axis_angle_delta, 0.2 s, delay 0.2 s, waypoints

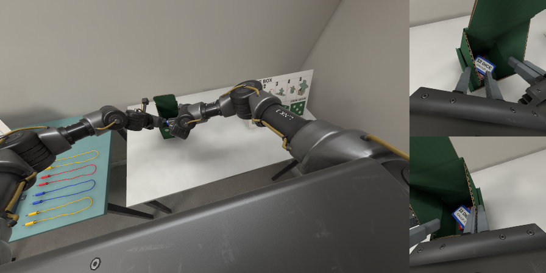R 662 -21 145, 83 -5 -56, -6 -100 -1, 2. L 665 83 156, 56 -38 -74, -56 -83 -1, 31. Base. Camera 118 -18 757, 53 -14 -84, -26 -97 0

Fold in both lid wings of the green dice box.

right position: -0.3 0.0 -1.1; rotation: 0.01 -0.99 0.12 6.0; gripper: 0.0
left position: -0.4 0.2 -1.0; rotation: -0.60 -0.80 0.00 2.7; gripper: 3.0
base: 0.0 0.0 0.0
